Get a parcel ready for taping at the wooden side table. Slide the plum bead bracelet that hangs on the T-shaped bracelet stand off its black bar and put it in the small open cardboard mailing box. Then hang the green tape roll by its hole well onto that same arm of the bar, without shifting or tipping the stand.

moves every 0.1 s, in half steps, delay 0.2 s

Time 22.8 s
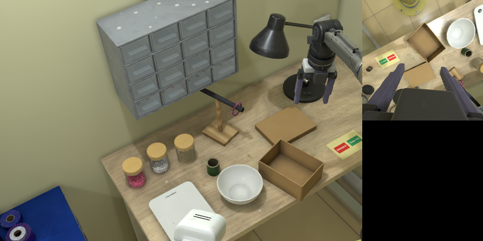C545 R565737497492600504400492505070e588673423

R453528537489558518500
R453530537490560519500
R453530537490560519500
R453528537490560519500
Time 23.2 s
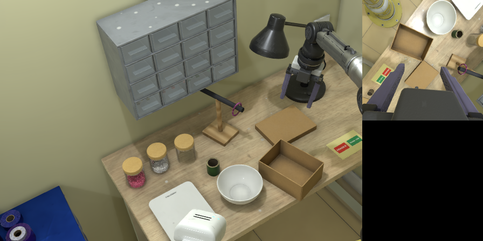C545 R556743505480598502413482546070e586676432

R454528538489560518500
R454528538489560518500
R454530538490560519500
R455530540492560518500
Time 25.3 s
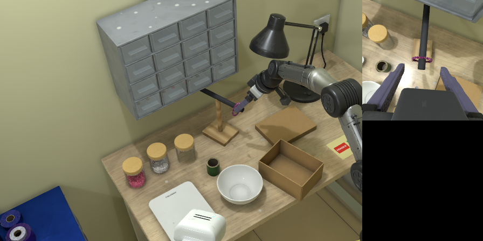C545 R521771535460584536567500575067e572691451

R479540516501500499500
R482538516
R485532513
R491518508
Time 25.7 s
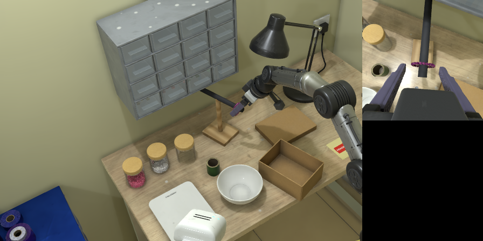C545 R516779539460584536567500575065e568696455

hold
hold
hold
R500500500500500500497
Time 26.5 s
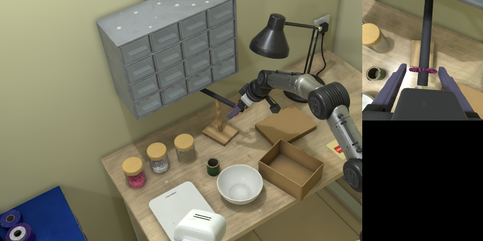C545 R514783540460584536567500575059e567699458

hold
R500500500500500500497
hold
R500500500500500500497
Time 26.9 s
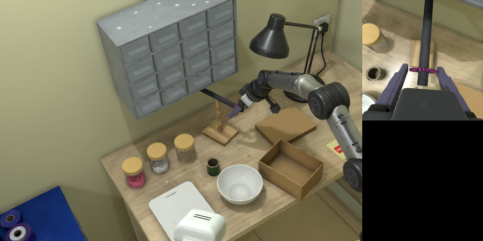C545 R514783540460584536567500575054e567699458

hold
R504494496
R513486488
R525486477
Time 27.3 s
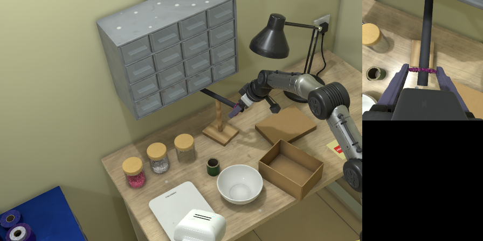C545 R514783540460584536567500575053e567699458

R537494467
R551500455499502499500
R560502444496504498500
R569508433493510495500
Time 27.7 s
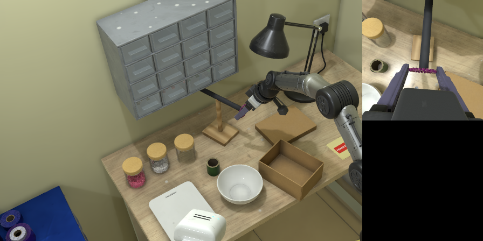C545 R521781534460584536567499574053e570694454

R580514424491514492500
R581520417488518489500
R582526414487520488500
R578534420487520488500
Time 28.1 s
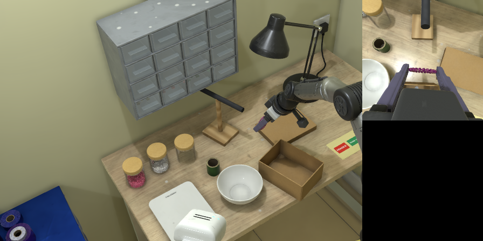C545 R537783519466587535573501569053e577686443

R572544425488518489500
R554548441492512494500
R535546464496506496500
R517534483
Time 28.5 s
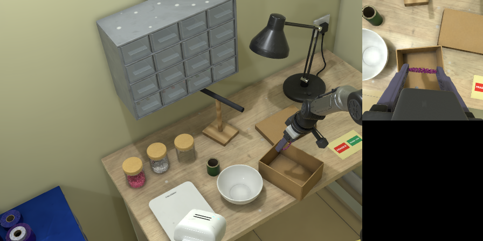C545 R553791502478592531582500558053e582681434

R506516495
hold
hold
R500500500
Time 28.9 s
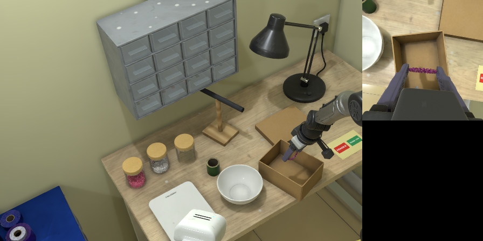C545 R556797499479593530582500557053e583683435

R500514497495500497500
R502536496485500489500
R505558493475500484500
R508576491467500478500
R508578491470500478500
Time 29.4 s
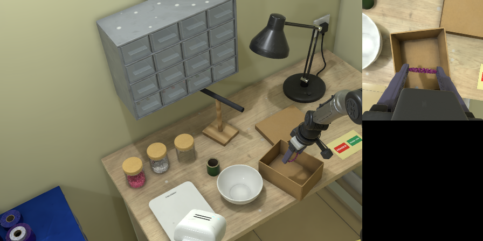C545 R556801498483595525582500557053e581684439

R506568495478500485500
R502552496488500492500
R499538501
R495528507
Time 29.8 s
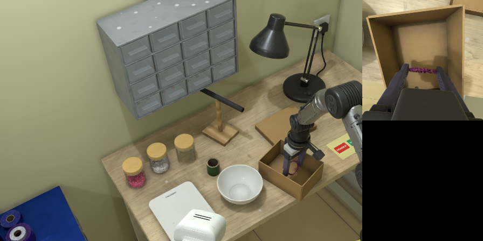C545 R558817496497600505582500557053e574695453

R494520508
R495512507
R499508501
hold
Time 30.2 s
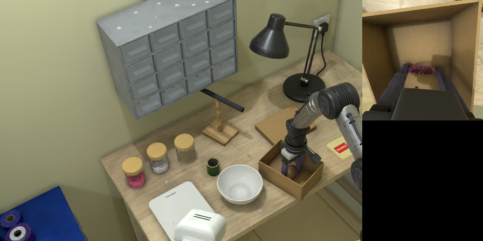C545 R557823498498600503582500557053e572700458

hold
hold
R500500500500500500512
hold
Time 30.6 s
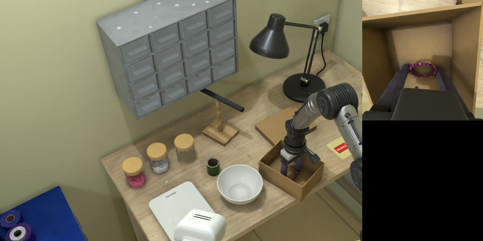C545 R557824498498600503582500557053e572700458

hold
hold
R500484500
R500456500
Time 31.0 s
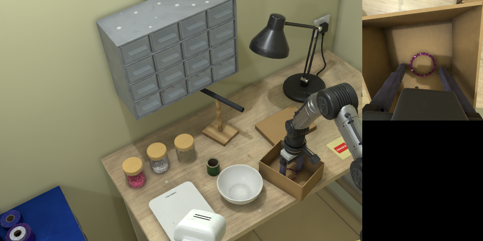C545 R557824498498600503582500557065e572700458

R494426502501500501500
R486402505507498505500
R457400506516494512500
R414420509528490523500
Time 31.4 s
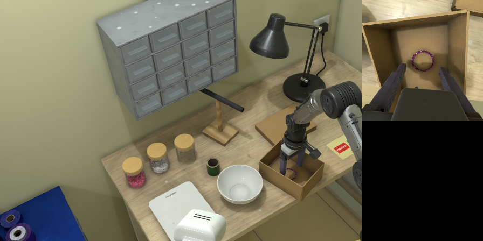C545 R556815498497600503582500557065e573695454

R385448512537486529500
R375470513538486531500
R373486511531488526500
R373500508522492518500
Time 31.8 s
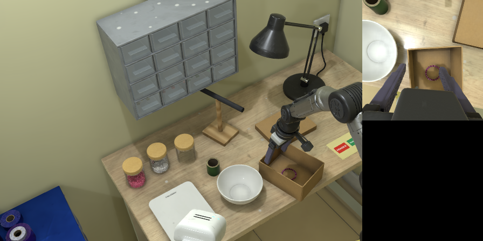C545 R540798500482596522578500562065e573685440

R375514507513496512500e432522517
R379528506e422528529
R399538507
R430542509
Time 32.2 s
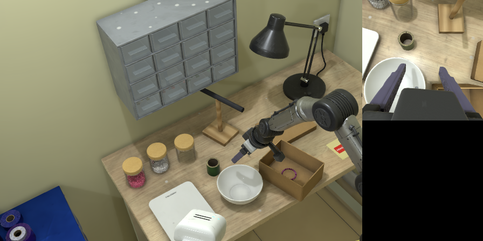C545 R513797502467587537574500567065e563688440

R460536506
R484520503
hold
hold
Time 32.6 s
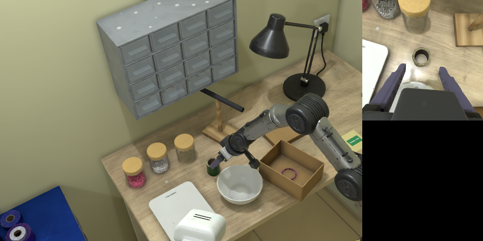C545 R497805504466587537574500567065e551696445

hold
R491522508500498500495
R482544519
R479554521
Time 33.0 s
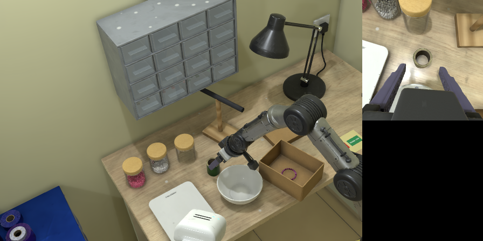C545 R496806504466586537574500567065e550697445

R479550521
R482546519
R485538516
R491522511
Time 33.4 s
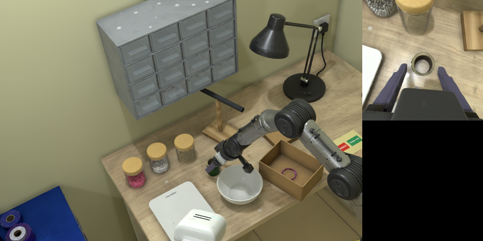C545 R492816508466587537573500568060e545706451

hold
hold
R500500500
R500500500500500500460
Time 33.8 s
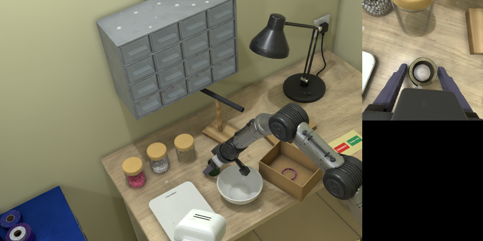C545 R490821511466587537573500568060e543711453

R500500500500500500460
R500500500500500500460
R500500500500500500490
R500500500500500500490
R500496500500500500490
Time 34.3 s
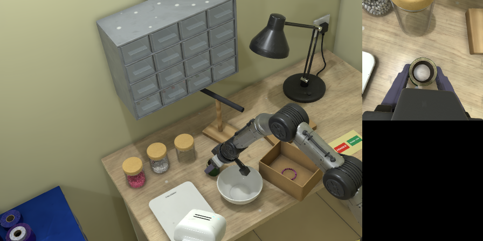C545 R490821511466586537573500568045e543711453

R500488500
R503468500500504503500
R506452500501510507500
R512442505503520519500
R517438507504530529500
